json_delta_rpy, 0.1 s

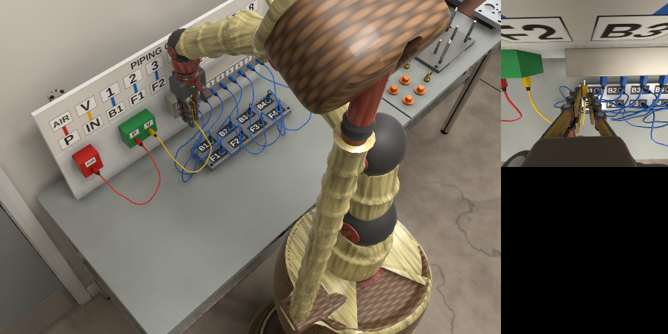R 617 151 162, 1 0 -100, 26 -97 0, 12. Base. Camera -272 497 1287, 48 -30 -83, -50 -87 2

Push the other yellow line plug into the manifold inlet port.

{"arm": {"position": {"x": 3.1, "y": 1.3, "z": 0.0}, "rotation": {"roll": 0.0, "pitch": 0.1, "yaw": 0.3}, "grip": 0.05}}
